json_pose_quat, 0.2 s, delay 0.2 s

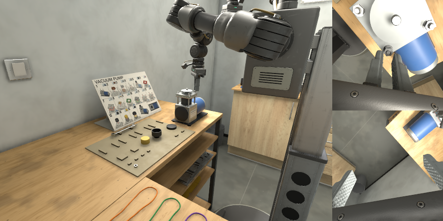R 338 -303 532, 0 0 -100, 53 85 1, 110. L 433 -87 202, 0 0 -100, 65 -76 0, 15. Base. Camera -8 886 444, 53 -78 -34, -83 -56 0
{"right": {"position": [0.338, -0.303, 0.532], "rotation": [0.001, 0.275, 0.961, 0.003], "gripper": 0.110}, "left": {"position": [0.433, -0.087, 0.202], "rotation": [0.001, 0.937, 0.349, 0.001], "gripper": 0.015}, "base": [0.000, 0.000, 0.000]}

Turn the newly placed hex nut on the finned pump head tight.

{"right": {"position": [0.338, -0.302, 0.532]}, "left": {"position": [0.440, -0.089, 0.201], "rotation": [0.000, 0.644, 0.765, 0.001]}}
